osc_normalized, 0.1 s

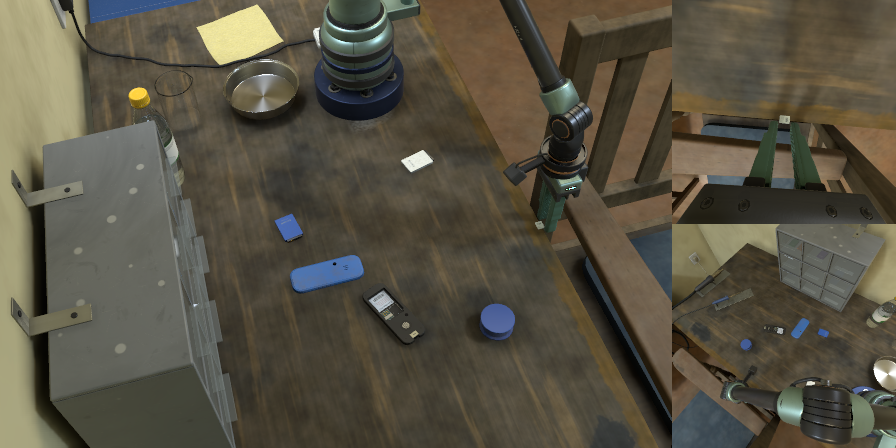R 419 213 13, 0 0 -100, -100 0 0, 18. Camera 1117 -263 1067, -60 10 -79, 25 97 -7

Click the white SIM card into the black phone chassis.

[-0.001, 0.000, -0.003, 0.000, 0.000, 0.000, 0.56]
